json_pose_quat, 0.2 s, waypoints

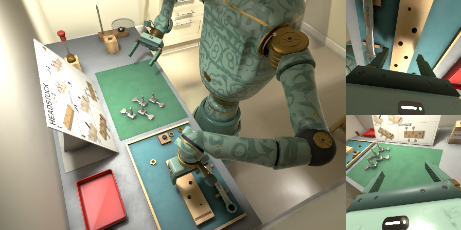R 394 -209 85, 77 50 -40, 54 -84 0, 110. L 455 377 60, 0 0 -100, 100 1 0, 76. Base. Camera 642 603 751, -29 -54 -79, -90 42 5
{"right": {"position": [0.394, -0.209, 0.085], "rotation": [0.155, -0.804, -0.237, -0.523], "gripper": 0.110}, "left": {"position": [0.455, 0.377, 0.060], "rotation": [0.000, -0.705, -0.709, 0.001], "gripper": 0.076}, "base": [0.000, 0.000, 0.000]}

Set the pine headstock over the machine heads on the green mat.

{"left": {"position": [0.456, 0.377, 0.032], "rotation": [0.004, -0.708, -0.706, 0.001]}}
